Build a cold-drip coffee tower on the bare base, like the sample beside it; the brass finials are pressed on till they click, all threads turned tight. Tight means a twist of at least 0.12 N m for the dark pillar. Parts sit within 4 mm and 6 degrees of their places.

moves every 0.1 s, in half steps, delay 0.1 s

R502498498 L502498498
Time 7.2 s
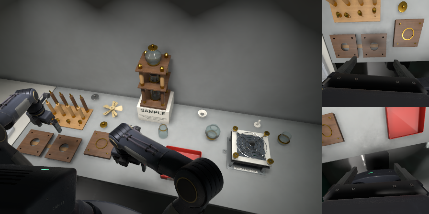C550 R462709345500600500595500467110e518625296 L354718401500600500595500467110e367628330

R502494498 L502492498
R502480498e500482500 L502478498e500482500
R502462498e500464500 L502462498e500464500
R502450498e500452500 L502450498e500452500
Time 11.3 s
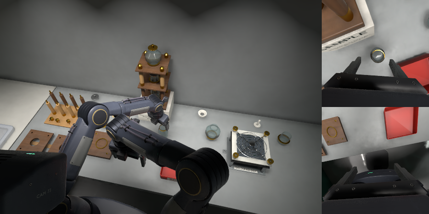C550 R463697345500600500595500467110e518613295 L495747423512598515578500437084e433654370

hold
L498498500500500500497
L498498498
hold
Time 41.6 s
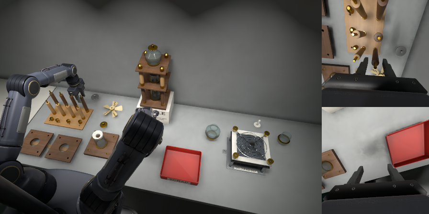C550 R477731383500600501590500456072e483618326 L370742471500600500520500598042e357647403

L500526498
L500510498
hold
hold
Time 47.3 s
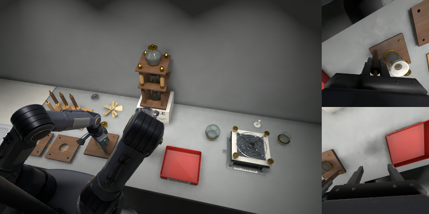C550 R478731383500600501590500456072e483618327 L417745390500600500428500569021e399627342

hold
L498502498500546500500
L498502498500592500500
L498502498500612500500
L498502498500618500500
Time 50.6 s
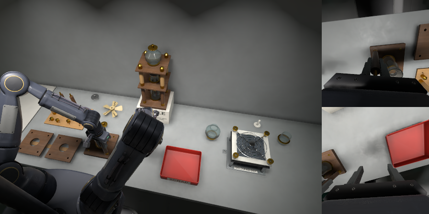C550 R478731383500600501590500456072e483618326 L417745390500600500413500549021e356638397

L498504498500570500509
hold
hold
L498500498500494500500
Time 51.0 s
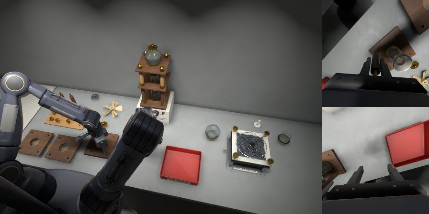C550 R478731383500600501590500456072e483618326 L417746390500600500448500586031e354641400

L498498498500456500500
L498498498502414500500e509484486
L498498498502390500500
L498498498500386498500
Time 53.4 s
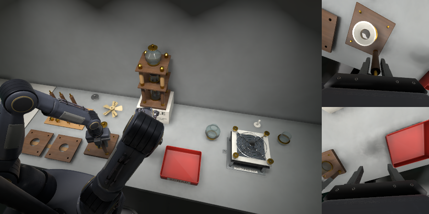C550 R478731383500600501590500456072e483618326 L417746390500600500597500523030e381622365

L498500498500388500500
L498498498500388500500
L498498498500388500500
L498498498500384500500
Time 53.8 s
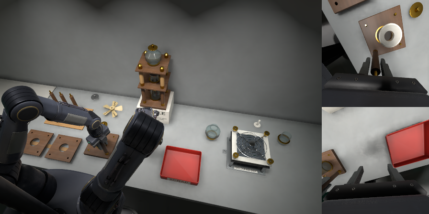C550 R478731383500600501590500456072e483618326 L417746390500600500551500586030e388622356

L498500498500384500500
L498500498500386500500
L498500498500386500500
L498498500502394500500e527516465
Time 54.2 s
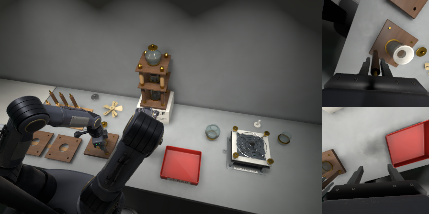C550 R478731383500600501590500456072e483618326 L416746390500600500471500596030e395625348

L498498498502430500500
hold
L498500498500496500500
L498500498500500500470
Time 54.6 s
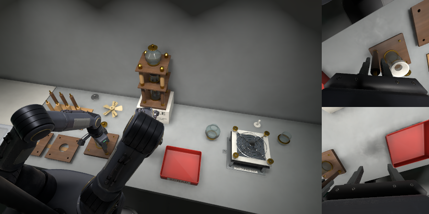C550 R478731383500600501590500456072e483618326 L417746390500600501427500569030e399627343

hold
hold
hold
hold
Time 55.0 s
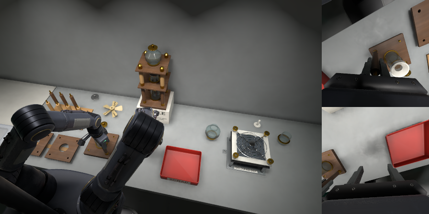C550 R478731383500600501590500456072e483618326 L417746390500600500427500569021e399627343

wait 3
L498498498500546500500
L498498498500592500500
L498498498500612500500
L498498498500616500500
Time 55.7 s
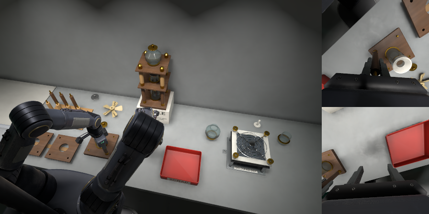C550 R478731383500600501590500456072e483618326 L417746390500600500451500587021e396625346

L498498498500614500500
L498498498500616500500
L498498498500614500500
L498498498500614500500
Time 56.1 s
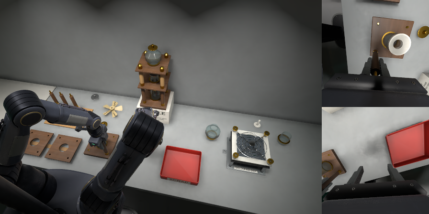C550 R478731383500600501590501456072e483618326 L417746390500600500531500595021e390623355

L498498498500616500500
L497498497500616500500
L497498497500614500500
L497498497500614500500
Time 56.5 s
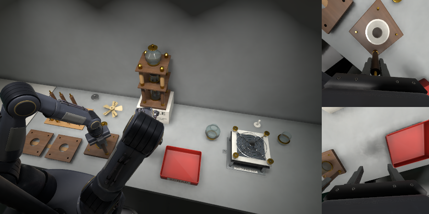C550 R478731383500600501590501456072e483618326 L417746390500600500591500542021e383622363

R498498498 L497500497500614500500
L497500497500616500500
L497500497500614500500
L497500497500614500500
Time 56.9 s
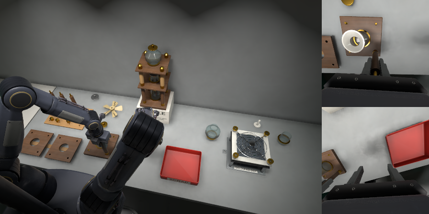C550 R478731383500600501590501456072e483618326 L417746390500600500593500462021e377623371

L497500497500614500500
L497500497500614500500
L495500497500614500500
L495500497500616500500
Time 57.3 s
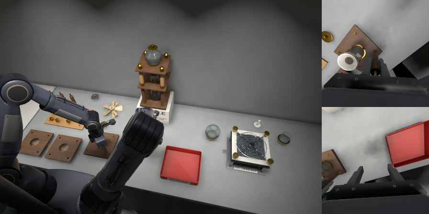C550 R478731383500600501590501456072e483618326 L417746390500600500536500407021e371625378

L496500499500612500500
L496500499500612500500
L496500499500614500500
L496500499500614500500
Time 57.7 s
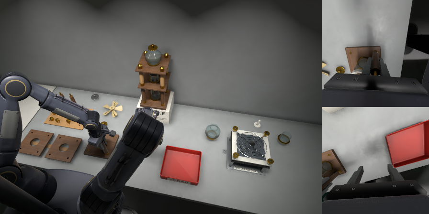C550 R478731383500600501590501456072e483618326 L417746390500600500457500410021e365628385

L496500499500616500500
L498500498500614500500
L498500498500616500500
L498500498500616500500
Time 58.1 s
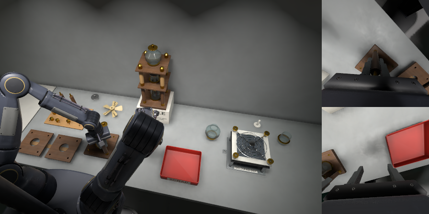C550 R478731383500600501590501456072e483618326 L417746390500600500405500470021e360633392

L498500498500616500500
L498500498500614500500
L498500498500616500500
L498500498500608500510
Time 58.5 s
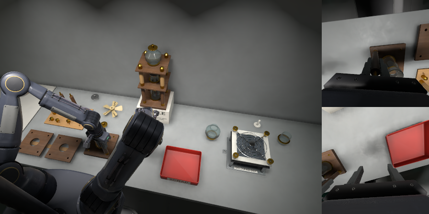C550 R478731383500600501590500456072e483618326 L417746390500600500413500549021e356639397

L498500498500570500509
hold
hold
L498498498500492500500
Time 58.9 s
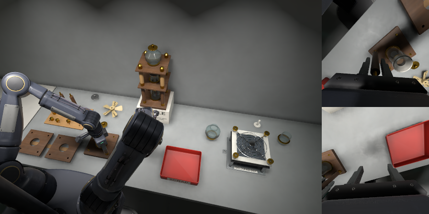C550 R478731383500600501590500456072e483618326 L417746390500600500449500586031e354642400

L500498498500454500500
L500498498500412500500
L500498498500388500500e515478482
L498498498502388500500
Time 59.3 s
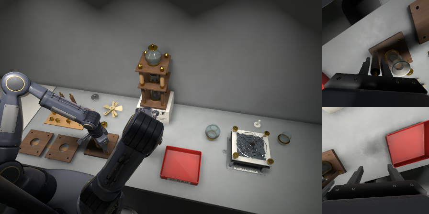C550 R478731383500600501590500456072e483618326 L417746390500600500425500566030e355640398

L498500498502384500500
L498500498500384500500
L498498498500384498500
L500498498500386498500
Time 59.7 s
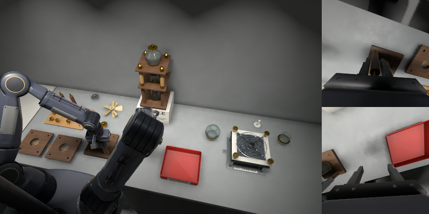C550 R478731383500600501590500456072e483618326 L416747390500600500400500490030e359635394

L498498498500384500500
L498498500500386500500
L498498498500386500500
L498500498500388500500
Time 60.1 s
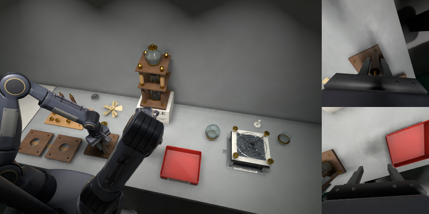C550 R478731383500600501590500456072e483618326 L417746390500600500439500420030e364630387

L500498498500386500500
L500498498500386500500
L498498498500384500500
L498500498500386500500
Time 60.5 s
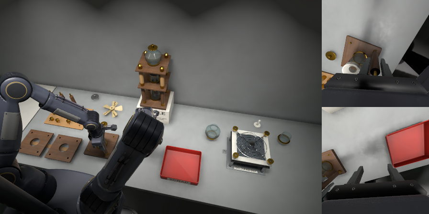C550 R478731383500600501590500456072e483618326 L417746390500600500516500401030e369626380

L498498498500386498500
L498498498500384500500
L498498498500386500500
L498500498500388500500
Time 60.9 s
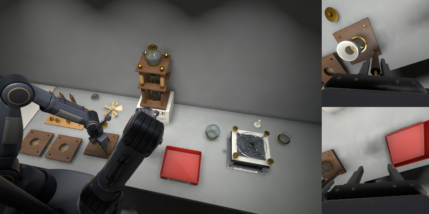C550 R478731383500600501590500456072e483618326 L417746390500600500584500445030e375623373

L498500498500386500500
L498500498500386500500
L500498498502386500500
L498498498502386500500
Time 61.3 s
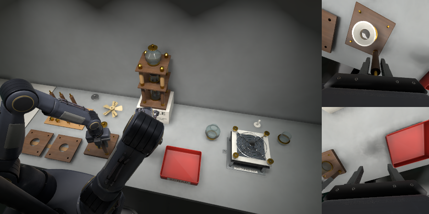C550 R478731383500600501590500456072e483618326 L417746390500600500597500523030e382622365

L498498498500384498500
L498500498500386498500
L498500498500386500500
L498498498500384500500
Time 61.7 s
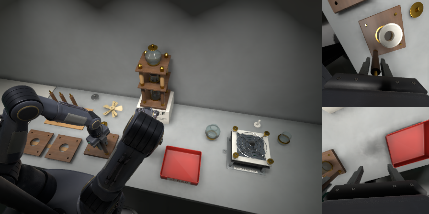C550 R478731383500600501590500456072e483618326 L417746390500600500550500586030e388622357

L498498498500386500500e529510465
L498500498500388500500
L498500498500384500500
L498498498500392500500
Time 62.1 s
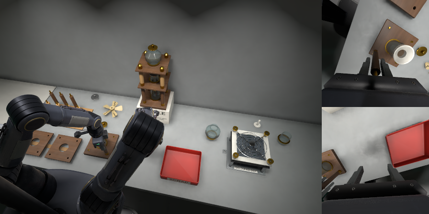C550 R478731383500600501590500456072e483618327 L417746390500600500472500596030e395624349

L498498498502430500500
hold
hold
L498500500500502500470
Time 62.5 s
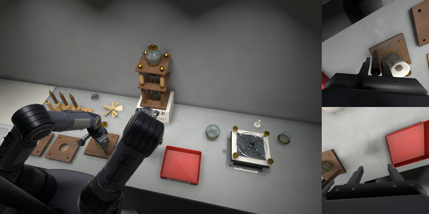C550 R478731383500600501590500456072e483618327 L417746390500600501427500569030e399627343

hold
hold
hold
L498498498
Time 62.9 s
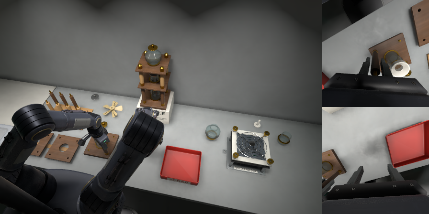C550 R478731383500600501590500456072e483618327 L417747390500600501428500569025e399627343

hold
hold
hold
L498498498500544500500
L498498498500590500500
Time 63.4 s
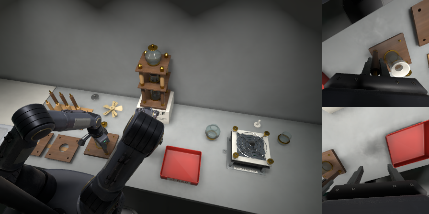C550 R478731383500600501590500456072e483618327 L417747390500600500429500571021e399627343

L498498498500614500500
L498498498500616500500
L498498498500614500500
L498498498500614500500
